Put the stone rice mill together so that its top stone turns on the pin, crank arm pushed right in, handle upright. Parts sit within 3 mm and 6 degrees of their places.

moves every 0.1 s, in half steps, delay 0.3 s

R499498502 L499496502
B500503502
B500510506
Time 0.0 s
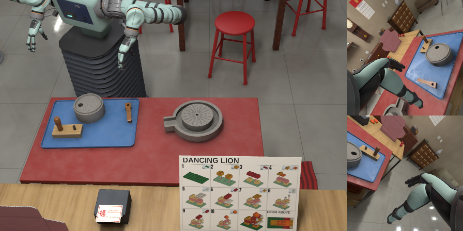C546 R324781643500600500455500411080t513490603i518589604m503590605e265726690 L430780602500600500545500589081t513510603i518411604m503411605e488768670

B501520512
R508496500 B502530518
B501539523
B501547527
B501553531
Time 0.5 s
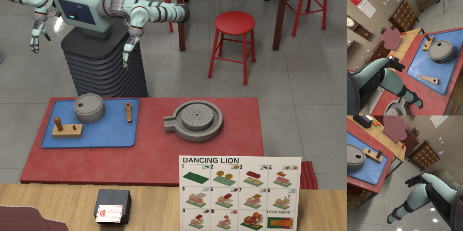C546 R331781639501600500457500410080t513490603i518589604m503590605e270726686 L438780601500600500543500590081t513510603i518411604m503411605e493768670

B501559535
B501563538
B502565539
B502566539
B501566539
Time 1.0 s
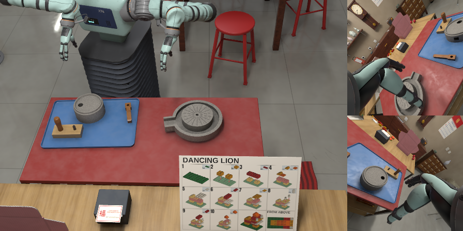C546 R369781622500600500468500405080t513490603i518589604m503590605e300726663 L480780597500600500532500595081t513510603i518411604m503411605e523768672

B501564538
B501560535
B501555532
B501548529
B501540524
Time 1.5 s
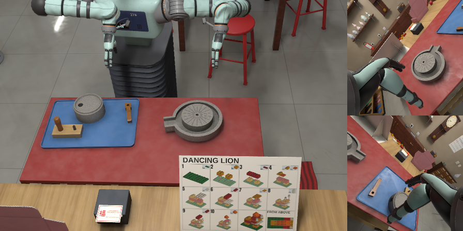C546 R419781607500600500483500402080t513490603i518589604m503590605e344726637 L533781599499600500517500598081t513510603i518411604m503411605e563768680

B501531519
L493494504 B501522513
B501512507
hold
hold
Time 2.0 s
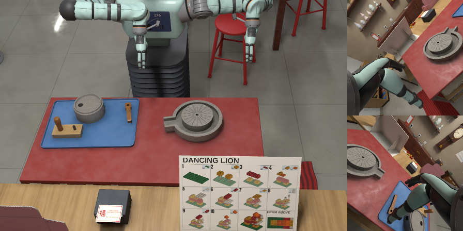C546 R451781602499600500492500400080t513490603i518589604m503590605e376726624 L565781605499600500508500600081t513510603i518411604m503411605e590768689

hold
hold
hold
hold
hold
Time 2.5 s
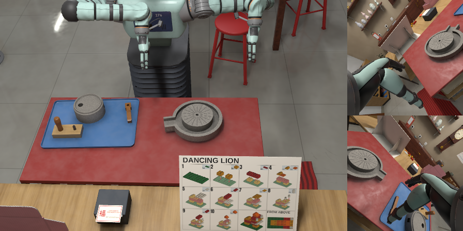C546 R452781602500600500493500400080t513490603i518589604m503590605e380726623 L566780606500600500507500600081t513510603i518411604m503411605e593768690

hold
hold
L496498501
L491500496501502502500
L479502491499506504500e501506481
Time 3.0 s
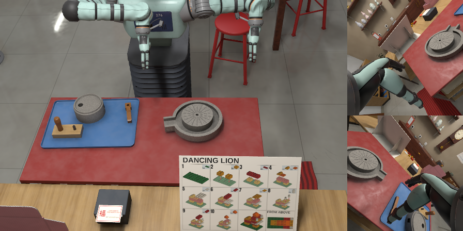C546 R453781602500600500493500400080t513490603i518589604m503590605e380726623 L567780606500600500507500600081t513510603i518411604m503411605e593768690

L468504488500508506500e501510473
L458506482500510508500e502506468
L449508478501512510500e501502463
L438508475501514512500e501502456
Re499504498 L431506474501516512500e497502449
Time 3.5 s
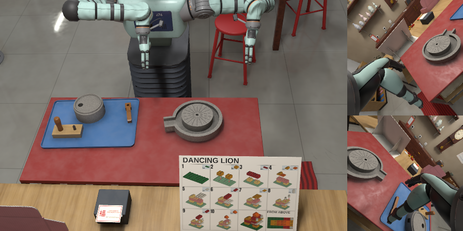C546 R453781602500600500493500400080t513490603i518589604m503590605e380726623 L561782603496600501512500599081t513510603i518411604m503411605e593769687

Re502500499 L425504474501518512500e497498447
Re504500499 L420502478503518512500e494492444
Re501504498 L419502482503518512500e492488444
L421498483503516510500e492480446
L426496486504514507500e491478449
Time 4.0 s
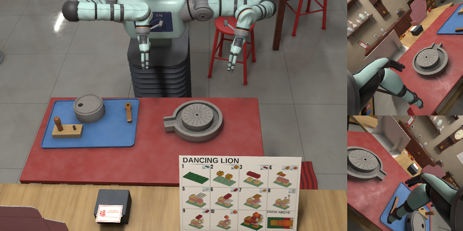C546 R453781602500600500493500400080t513490603i518589604m503590605e380726623 L543785595486599505527499596081t513510603i518411604m503411605e593769674

L431494489504512507500e488468455
L440492493504508507500e486462462
L451490496503504505500e488466470
L462488497503500505500e488464478
L470486497503498505500e489456488
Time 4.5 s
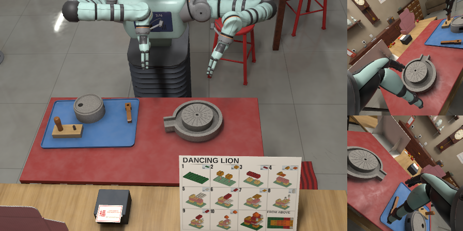C546 R453781602500600500493500400080t513490603i518589604m503590605e380726622 L523785591481597512539497592081t513510603i518411604m503411605e590761660

R499498502 L481486497502494506500e491458498
L491482496502490508500e493462506
L497480497503488510500e495464512
L501480498501486510500e496470516
L506480498499486513500e496478517
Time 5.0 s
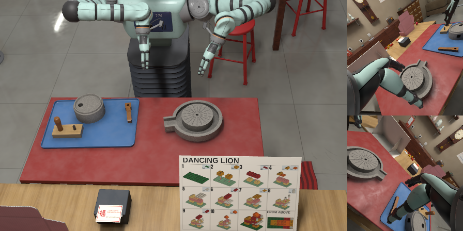C546 R453781602500600500493500400080t513490603i518589604m503590605e380726622 L514782590476596515537495593081t513510603i518411604m503411605e587749656

L508480500499486513500e501488520
L509482502501486512500e501490520
L509484502502488514500
L506484500500488515500
L504486501499490513500
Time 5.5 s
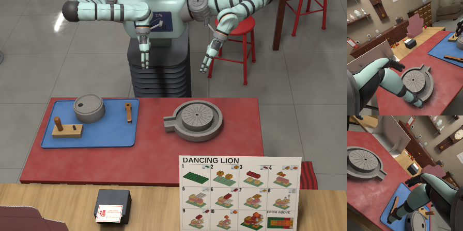C546 R453781602500600500493500400080t513490603i518589604m503590605e380726622 L516778588464593512525497597081t513510603i518411604m503411605e586742661

L502488501501492510500
L502490501501492510500
L503492503500494508500
L501494504499498504500e504506501
Le503508497
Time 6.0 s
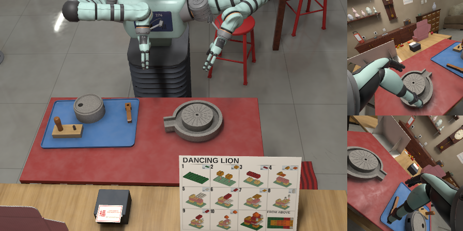C546 R453781602500600500493500400080t513490603i518589604m503590605e380726622 L517774588452587508516499599081t513510603i518411604m503411605e587740666

L497496503500500500500
hold
hold
hold
hold
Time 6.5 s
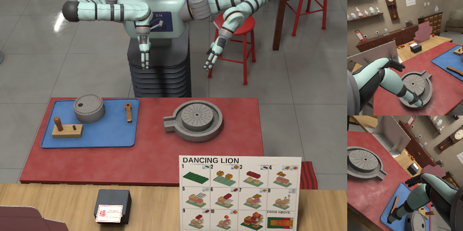C546 R453781602500600500493500400080t513490603i518589604m503590605e380726622 L518774588449586508514500599081t513510603i518411604m503411605e587741668

L497494503
L497492503
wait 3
R498506501e503496503 L499506502e499508496
R498522501e503500505 L498522501e498522494
R498538499502500499500e504514501 L498540499502500499500e498536492
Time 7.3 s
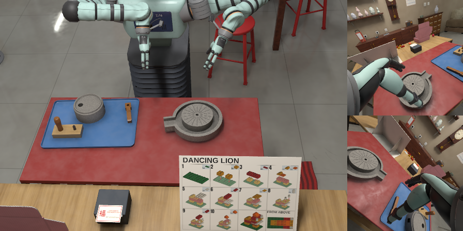C546 R453781602500600500493500400080t513490603i518589604m503590605e380726622 L517773588449586507514500599081t513510603i518411604m503411605e587741668

R498548499e505524497 L498548499e497540495
R498550501e507528494 L498548499e496536499
R499542502e506528492 L497542503e493530504
R498530507e505526495 L498530507e490526509
R498516509498500501500e502522499 L498514509498500501500e487524512
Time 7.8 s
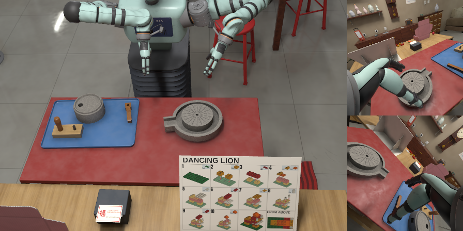C546 R453790601500600501493501400080t513490603i518589604m503590605e381729622 L518782588449586508514499599081t513510603i518411604m503411605e587748667

R498500507e502506506 L498500509e490508511
Le497496503
R499494504
hold
hold
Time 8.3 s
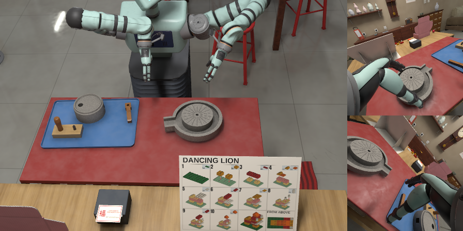C546 R453798602500600501493501400080t513490603i518589604m503590605e382734622 L517790588449586508514499599081t513510603i518411604m503411605e584753670

R476502488t500503501i500497501m500497500 L508498500
R450504476t500509501i500491501m500491500 L518498499
R431504466t500512501i500489501m500488500 L523496500
R420504461t500512500i500488500m500488500 L529496501
R412506457t500511500i500490500m500488500 L533498502
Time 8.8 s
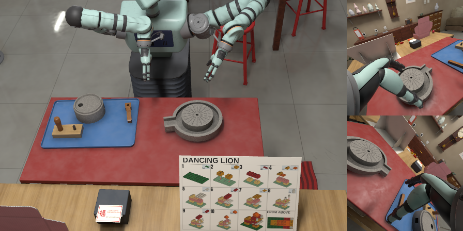C546 R451798601499600501493501400080t513490603i518589604m503589605e380734623 L518790588449586508514499599081t513510603i518411604m503411605e583752671

R412508455t500511500i500489500m500488500 L533498502
R412508455498500501500t500514500i500488500m500488500 L531498500
R410510455t500512500i500489500m500488500 L527498499498500501500
R410510455t500503500i500498500m500499500 L521498501
R412510455t501513498i500492499m500495499 L515498502
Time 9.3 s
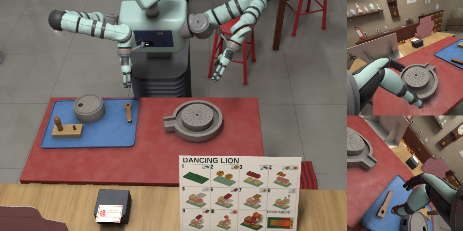C546 R429800590500600501493501400052t513507605i518571606m503572605e359740629 L527790588449586507514500599081t513510603i518411604m503411605e583752675

R411510453t500502500i500497500m500497500 L507496502
R411510453t500507499i500493499m500496499
R412512455t501516495i500487496m500492498
R412514455t500498500i500501500m500499500
R412516457m500501501 L501498502
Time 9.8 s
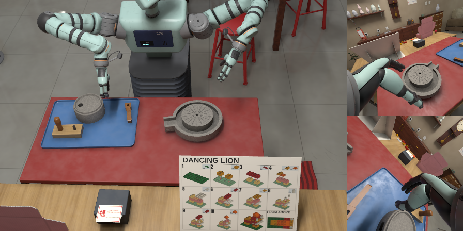C546 R405803576500600500493500400026t513521604i518559605m503561605e343749640 L532790587448585507514501599081t513510603i518411604m503411605e583752677

R414518456
R419522457
R426526461
R447530472
R469530485e500508494
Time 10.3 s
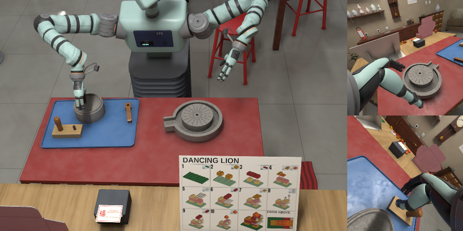C546 R380808563500600501493501400025t513521604i518559605m503559605e336756646 L532790587449586507514501599081t513510603i518411604m503411605e583752677

R486518495
hold
hold
hold
hold
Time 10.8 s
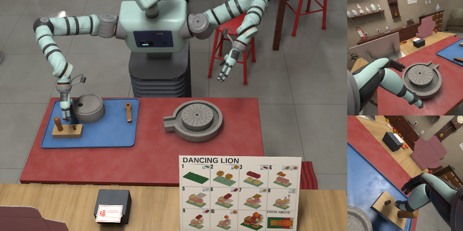C546 R367816557500600500493500400028t513519604i518560605m503560605e335759646 L532790587449586507514500599081t513510603i518411604m503411605e583752677

R501496502
L501498502
R501496504
R501496504 L501498502
hold
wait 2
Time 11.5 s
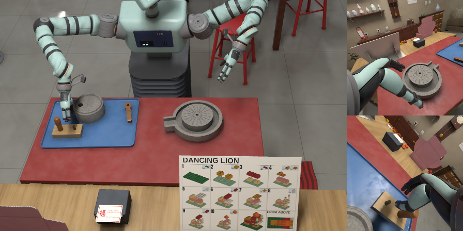C546 R367816557500600500493500400028t513519604i518560605m503560605e335759646 L532790587449586507514501599081t513510603i518411604m503411605e583752677

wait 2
R499522502
R498548501
R498560501
R498560501t500502500i500498500m500497500
R499548502t500504500i500495500m500495500
R501532504t500504500m500495500
